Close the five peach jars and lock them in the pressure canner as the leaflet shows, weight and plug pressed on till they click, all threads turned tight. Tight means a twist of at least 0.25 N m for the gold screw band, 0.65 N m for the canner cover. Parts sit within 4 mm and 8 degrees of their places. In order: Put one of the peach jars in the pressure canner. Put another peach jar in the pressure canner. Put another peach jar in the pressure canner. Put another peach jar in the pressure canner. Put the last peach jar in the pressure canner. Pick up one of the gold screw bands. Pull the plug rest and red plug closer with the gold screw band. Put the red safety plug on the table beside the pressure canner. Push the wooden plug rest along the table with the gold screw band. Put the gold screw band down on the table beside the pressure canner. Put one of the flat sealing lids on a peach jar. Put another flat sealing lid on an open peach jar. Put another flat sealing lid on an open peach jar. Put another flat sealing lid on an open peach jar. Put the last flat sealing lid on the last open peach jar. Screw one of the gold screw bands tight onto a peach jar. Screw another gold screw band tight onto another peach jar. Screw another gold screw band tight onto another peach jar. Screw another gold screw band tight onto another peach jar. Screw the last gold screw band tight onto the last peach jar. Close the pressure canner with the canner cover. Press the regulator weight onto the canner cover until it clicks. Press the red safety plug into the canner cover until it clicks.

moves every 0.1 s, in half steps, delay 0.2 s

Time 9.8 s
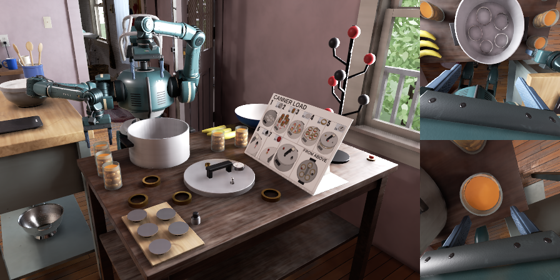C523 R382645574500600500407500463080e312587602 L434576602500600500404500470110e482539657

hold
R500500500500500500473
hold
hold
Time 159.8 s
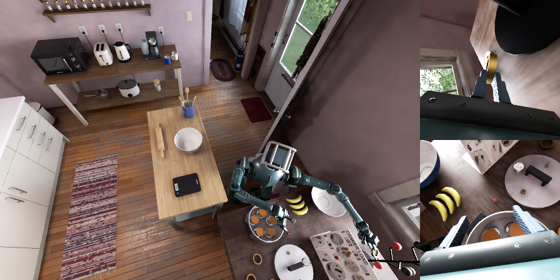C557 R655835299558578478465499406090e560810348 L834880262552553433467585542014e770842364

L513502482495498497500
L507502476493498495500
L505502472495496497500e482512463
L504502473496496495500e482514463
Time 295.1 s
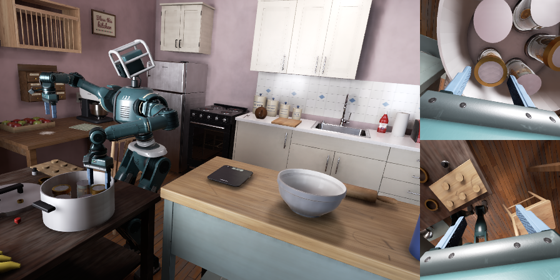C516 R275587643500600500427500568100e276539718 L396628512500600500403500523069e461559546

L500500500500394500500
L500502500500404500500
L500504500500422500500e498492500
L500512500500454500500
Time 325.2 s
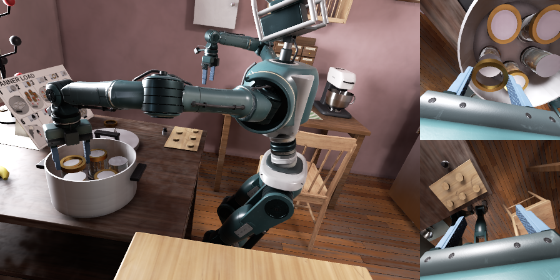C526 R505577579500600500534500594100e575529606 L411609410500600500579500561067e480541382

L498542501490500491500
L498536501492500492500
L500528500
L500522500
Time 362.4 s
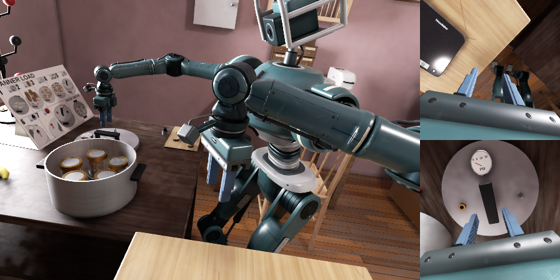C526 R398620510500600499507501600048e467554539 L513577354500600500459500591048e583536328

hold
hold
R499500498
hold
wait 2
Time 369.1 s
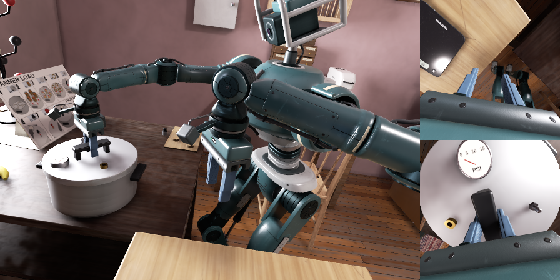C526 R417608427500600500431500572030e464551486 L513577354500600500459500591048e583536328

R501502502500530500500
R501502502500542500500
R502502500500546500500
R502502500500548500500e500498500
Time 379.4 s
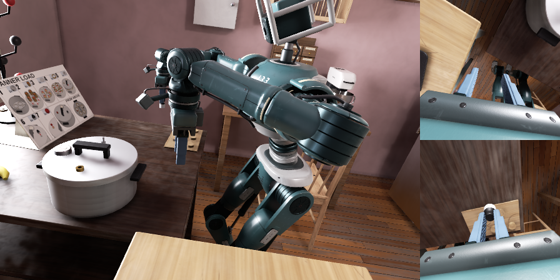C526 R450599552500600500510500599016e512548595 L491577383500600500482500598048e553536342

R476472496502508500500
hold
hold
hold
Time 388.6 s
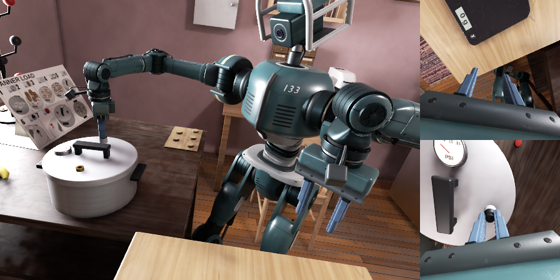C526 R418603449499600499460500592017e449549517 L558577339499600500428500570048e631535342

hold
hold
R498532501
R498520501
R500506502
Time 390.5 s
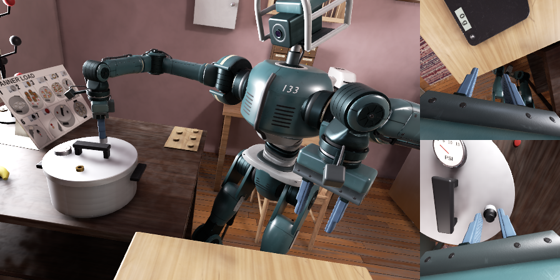C526 R418602449500600500461500592032e449549517 L557577339500600500428500570048e631535342

R464462544502546500500
R450506566502566500500
R442546572500578500500
R439566577500584500500
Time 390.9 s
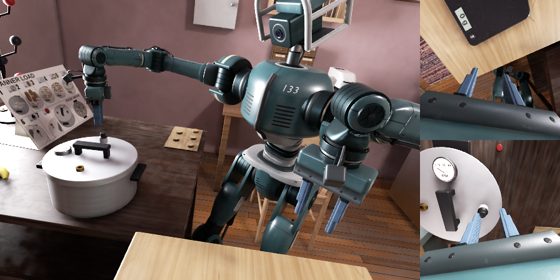C526 R413592455500600500483500598038e450547519 L557577339500600500428500570048e631535342

R439566577500584502500
R441566578501582502500e508508518 Le500502500
R441566578502582500500
R440564575500582500500
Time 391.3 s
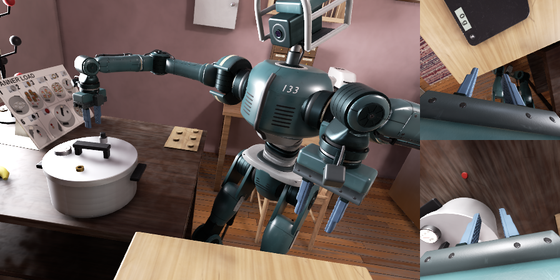C526 R400606472500600500543500590038e452551525 L557577339500600500428500570048e631535342

R440566575500582500500
R442566576501580502500
R444562573501576502500
R454548559500562502500
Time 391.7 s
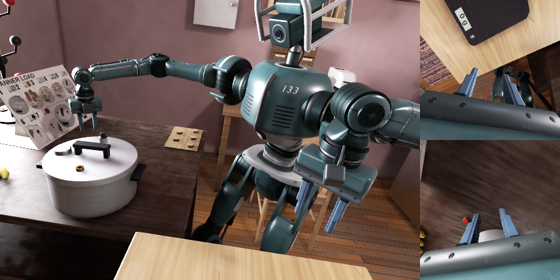C526 R387620488501600500587500550038e452553525 L557577339500600500428500570048e631535342

R465534539500544502500
R482518520502524500500
hold
R500500500
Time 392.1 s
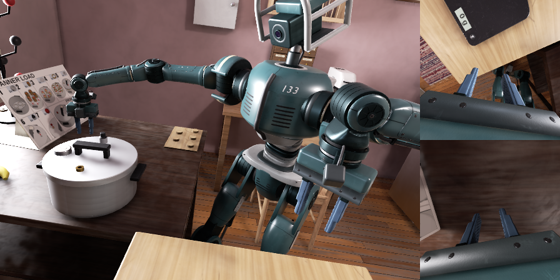C526 R379629500500600500599500510038e450558518 L557577339500600500428500570048e631535342

hold
B501500501
B506504511
B513511528
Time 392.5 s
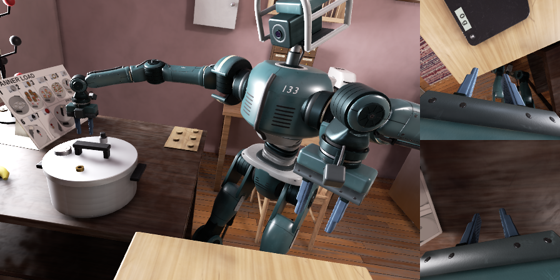C526 R379630500500600500600500509038e450559517 L557577339500600500428500570048e631535342

R500500494500500500500 B520517542
B522519545
B518515536
B509507519
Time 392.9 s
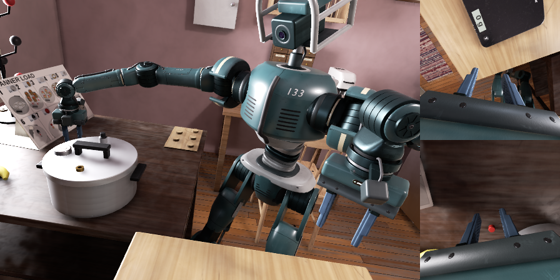C526 R375630475500600500598500518038e446559502 L568577330500600500422500563048e639535340

hold
R499500506
hold
hold
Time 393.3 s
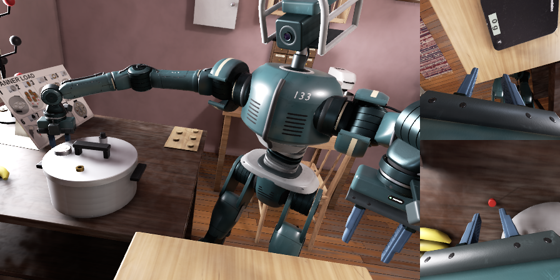C526 R374630460500600500597500523038e443559487 L574577326500600500419500559048e647536338

hold
hold
R505524503500500500492
R509548504
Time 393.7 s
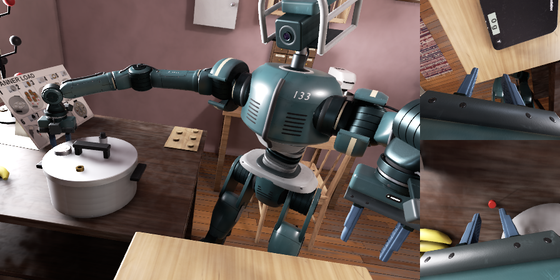C526 R374630461500600500597500523038e443559487 L574577326500600500419500559048e646535338

R507556506
R503550503
R502536500
R502520500
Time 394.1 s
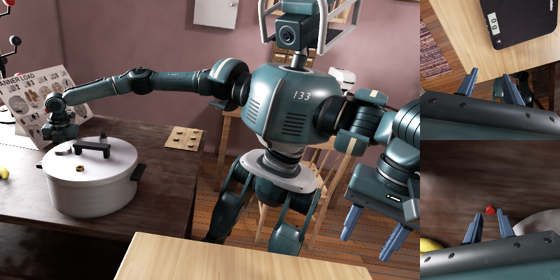C526 R376639462500600500597500523030e443562487 L574577326500600500419500559048e646535338

R500508500
hold
hold
R500500500500500500480
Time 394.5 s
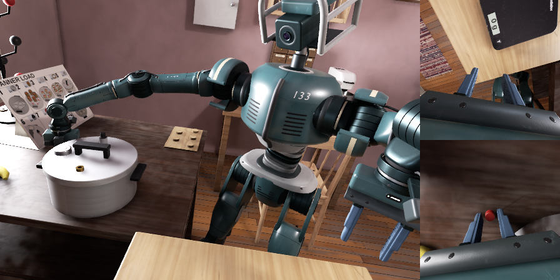C526 R376643462500600500597500523030e443564486 L574577326500600500419500559048e646535338

hold
hold
hold
hold
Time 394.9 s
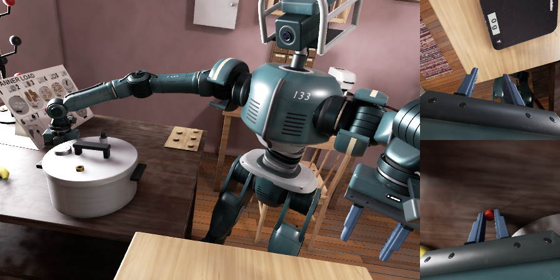C526 R376643462500600500597500523018e443564485 L574577326500600500419500559048e646535338

hold
R500486500
R500472500
R500450500
R500432498
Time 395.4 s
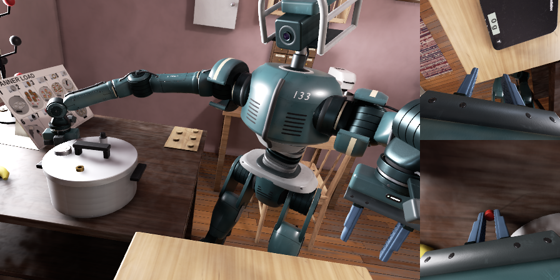C526 R376641461500600500597500523018e443564486 L574577326500600500419500559048e646535338

R501408494500496500500
R502392484500490500500
R505390462500476500500
R508402436500462498500e492466473
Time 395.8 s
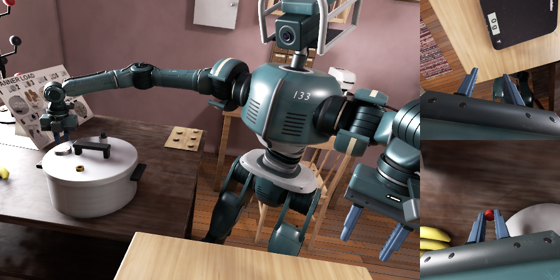C526 R376624461500600500597500525018e443558491 L574577326500600500419500559048e646535338

R511424410500448498500e493470447
R514442394500438500500e492474436
R526454389500430500500
R540460392498426500500
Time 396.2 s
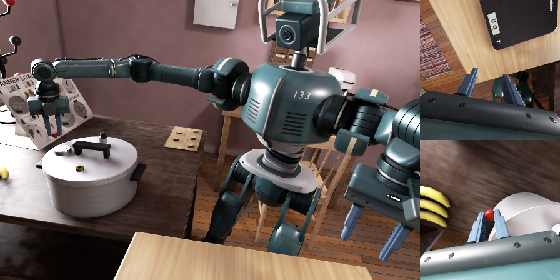C526 R378605445500600500585500553018e442551486 L574577326500600500419500559048e646535338

R560468402498424500500
R578478412500422500500
R595488427500424500500
R604494440499428498500e502496517
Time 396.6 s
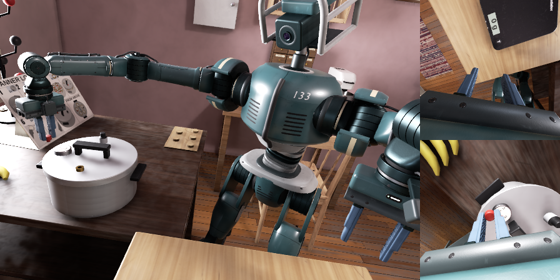C526 R388597424500600500544500590018e441548476 L574577326500600500419500559048e646535338

R610500449499432498500e499496510
R604506456500438498500e500498502
R574524469500456498500
R541536484499476498500
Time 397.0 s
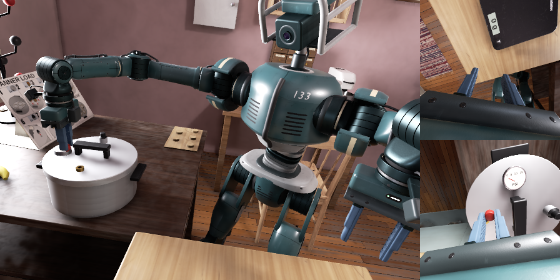C526 R410596410499600500493500600018e441547478 L574577326500600500419500559048e646535338

R516530494
hold
hold
hold
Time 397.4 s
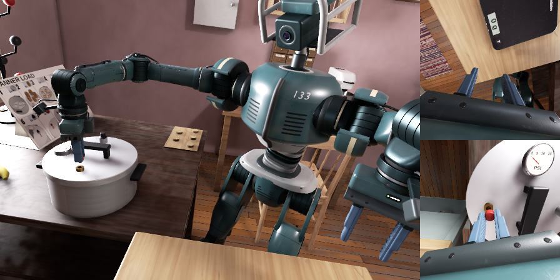C526 R418602407500600500477501597018e441549479 L573577326500600500419500559048e646535338

R497512497
R493524494
R495528497
R498522500
R500512500
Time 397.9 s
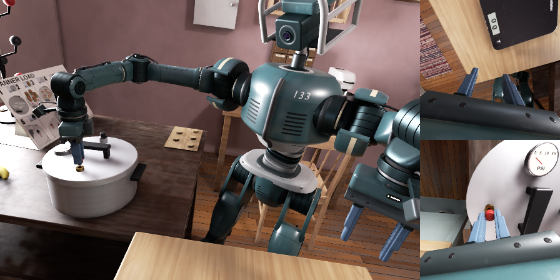C526 R417604406500600500477501597018e441549478 L574577326500600500419500559048e646535338

R498512500502500500500
hold
R498512501
R498512501500498500500
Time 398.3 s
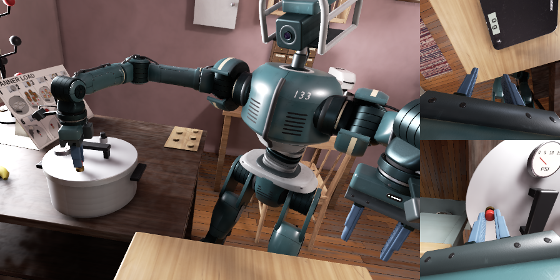C526 R417606406500600500477500597018e441550477 L574577326500600500419500559048e646535338

R498512501500486500500
R498512500500474500500
R498512500500468500500
R498512500500468500500
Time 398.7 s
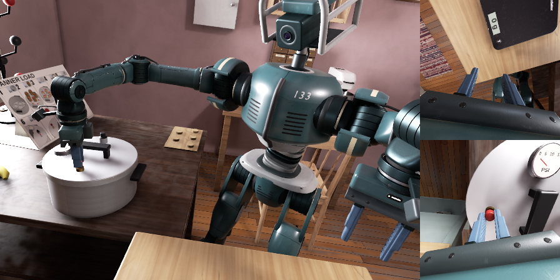C526 R417606406500600500473500596018e441550477 L574577326500600500419500559048e646535338

R498516500500480500500
R498516501500492500500
R498518501
hold
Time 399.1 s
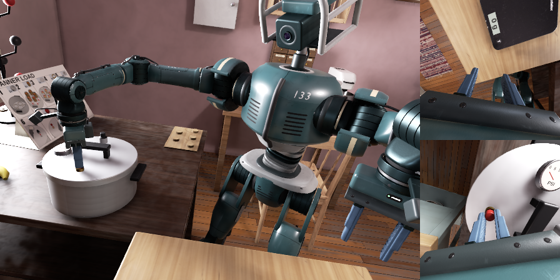C526 R417606406500600500455500589018e441551477 L574577326500600500419500559048e646535338

hold
hold
R496522499
R498530500
R498536500
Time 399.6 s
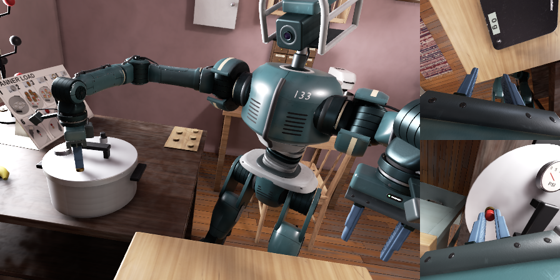C526 R417606406500600499454500589018e441551477 L574577326500600500419500559048e646535338

R498544501
R500544502
R500546502
R500546502
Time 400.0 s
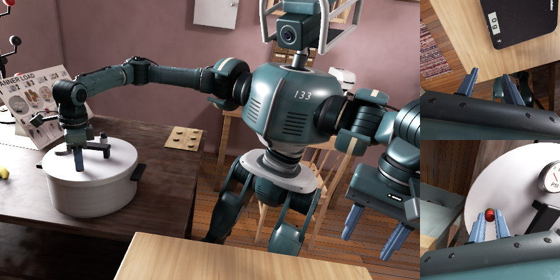C526 R417608406499600499454501589019e441551477 L574577326499600500419500559048e646535338

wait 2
R500534502
R500520502
R500508502
R500498502e500490500 Le500500500
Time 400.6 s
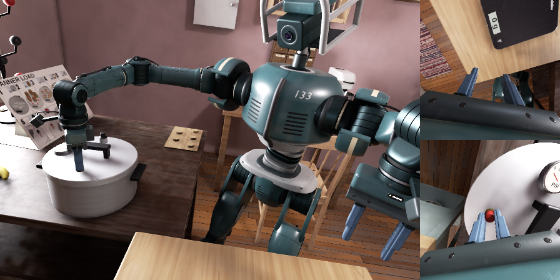C526 R417608406499600499454500589018e441552477 L574577326499600500419500559048e646535338

R500496500
hold
hold
hold
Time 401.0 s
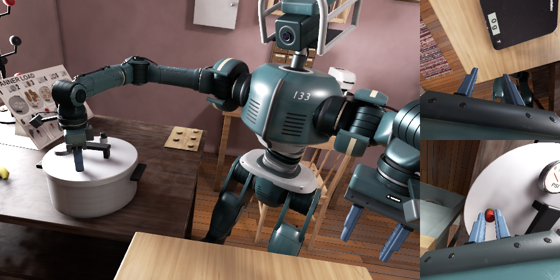C526 R417608406500600500454500589018e441551478 L574577326500600500419500559048e646536338

hold
R500498500
R500500500500500500514
hold
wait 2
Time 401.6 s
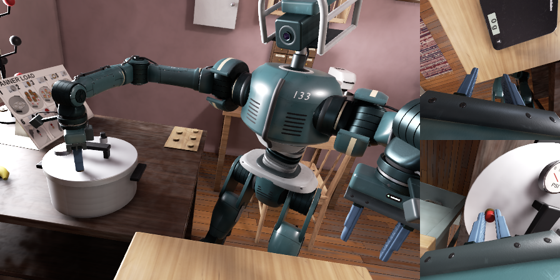C526 R417608406500600500454500589023e441551478 L574577326500600500419500559048e646535338

R500496502
R500474500
R502448500
R509422504
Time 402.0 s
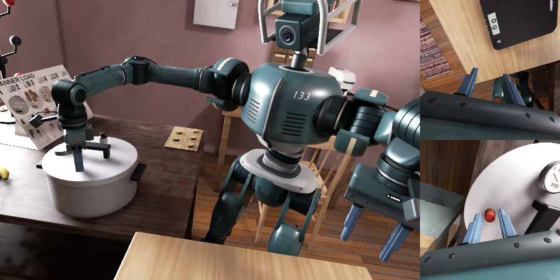C526 R417608406500600500454500589032e441550478 L574577326500600500419500559048e646535338

R520406509
R539406516
R552418522
R550438523
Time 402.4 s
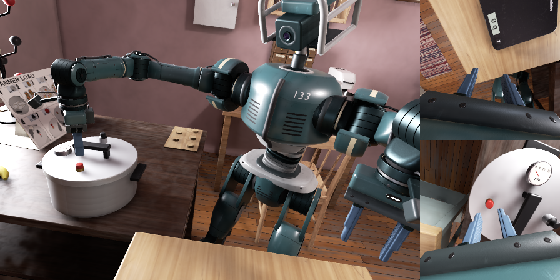C526 R419593407500600499454500589032e442546479 L574577326500600500419500559048e646535338

R537458518e504484517
R520478509
hold
hold
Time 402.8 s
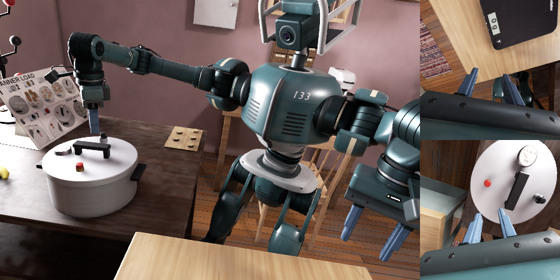C526 R429579411499600499454500589032e442542483 L574577326500600500419500559048e646535338

hold
hold
hold
hold
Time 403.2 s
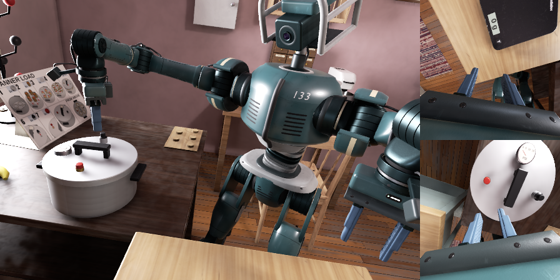C526 R430578412500600499454500589032e442542484 L574577326500600500419500559048e646535338

hold
hold
hold
hold
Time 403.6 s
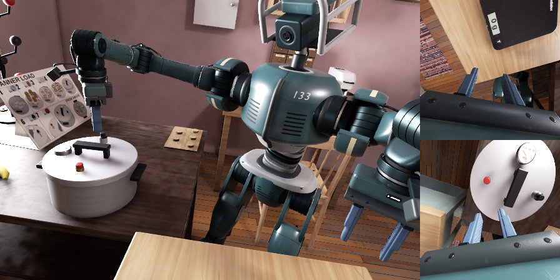C526 R430578412500600500454500589032e442542484 L574577326500600500419500559048e646535338

hold
hold
hold
hold
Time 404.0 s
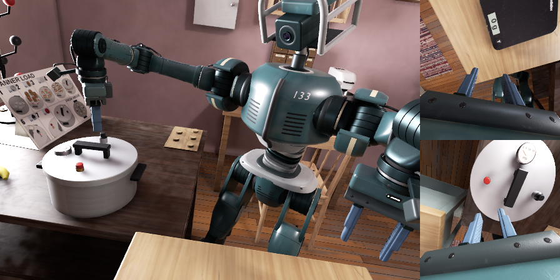C526 R430578412500600500454500589032e442542484 L574577326500600500419500559048e646535338

done
